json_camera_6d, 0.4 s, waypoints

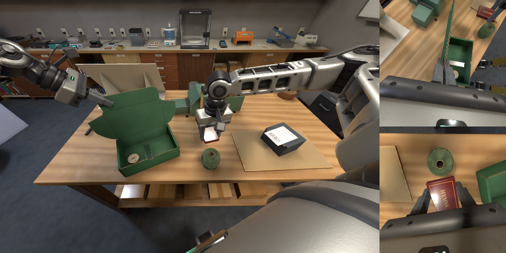R 79 35 489, 0 70 71, -97 18 -17, 57. L -279 -84 435, 56 30 77, 42 70 -57, 2. Base. Head -24 46. Camera 512, 0 -70 -72
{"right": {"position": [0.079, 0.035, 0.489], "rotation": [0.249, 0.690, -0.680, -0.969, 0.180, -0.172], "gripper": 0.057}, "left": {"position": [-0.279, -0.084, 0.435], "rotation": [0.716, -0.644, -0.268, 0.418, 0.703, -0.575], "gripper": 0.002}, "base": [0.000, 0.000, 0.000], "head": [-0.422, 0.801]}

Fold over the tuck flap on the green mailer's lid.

{"right": {"position": [-0.037, 0.030, 0.498], "rotation": [0.348, 0.672, -0.653, -0.937, 0.252, -0.241], "gripper": 0.050}, "left": {"position": [-0.279, -0.084, 0.435], "rotation": [0.712, -0.649, -0.268, 0.420, 0.700, -0.577], "gripper": 0.000}, "base": [0.000, 0.000, 0.000], "head": [-0.420, 0.800]}
